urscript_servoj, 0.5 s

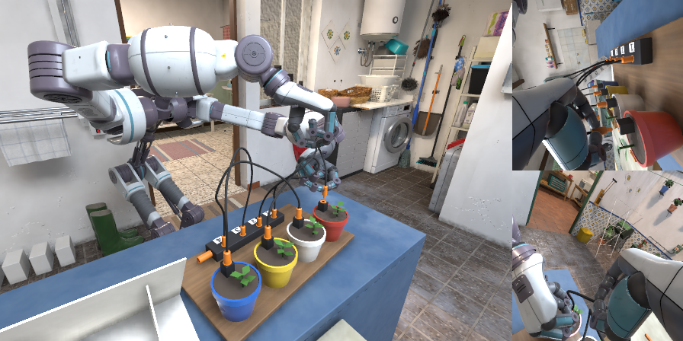R joints -25 142 69 78 96 -47 23, 963 -176 267, 17 6 -98, 92 34 18, 0, tips 24 48 134, 28 65 136, 9 55 79. L joints 115 17 -68 61 125 -46 -125, 993 -153 151, 70 -57 -43, 59 80 -10, 0, tips 24 -44 133, 27 -69 135, 9 -55 79. Torso joints 285. Base. Camera 1166 -744 455, -51 76 -39, 83 56 0
servoj([-0.4402, 2.4723, 1.2040, 1.3691, 1.6669, -0.8275, 0.3951]) # right
rq_move(255) # right
set_thumb([0.024, 0.048, 0.134]) # right
set_index([0.028, 0.065, 0.136]) # right
set_middle([0.009, 0.055, 0.079]) # right
servoj([2.0131, 0.2931, -1.1859, 1.0627, 2.1898, -0.8053, -2.1791]) # left
rq_move(255) # left
set_thumb([0.024, -0.044, 0.133]) # left
set_index([0.027, -0.069, 0.135]) # left
set_middle([0.009, -0.055, 0.079]) # left
set_torso([0.285])
set_base([0.000, 0.000, 0.0000])

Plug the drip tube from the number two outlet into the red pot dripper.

set_thumb([0.028, 0.071, 0.119]) # right
set_index([0.033, 0.044, 0.121]) # right
servoj([2.0047, 0.2943, -1.1838, 1.0661, 2.1858, -0.8032, -2.1822]) # left
set_thumb([0.028, -0.065, 0.121]) # left
set_index([0.031, -0.051, 0.123]) # left
set_base([0.000, 0.000, 0.0001])
